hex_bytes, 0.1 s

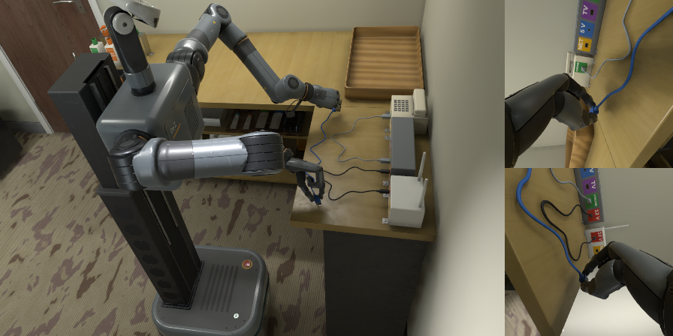R 63 954 829, 18 75 -64, 98 -17 8, 2, tips 16 33 124, 24 58 125, 6 44 65, -13 41 58. L 177 953 1259, 40 75 53, -88 16 44, 2, tips 17 -33 124, 25 -59 126, 6 -44 66, -13 -41 58. Base. Camera 1002, -10 70 71, 99 14 0

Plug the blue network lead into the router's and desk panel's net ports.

7C68557F278182176CFFC80080080080080080080080080080080080080179E7B988481C89FFEB8008008008008008008008008007FF7F37F5800800800
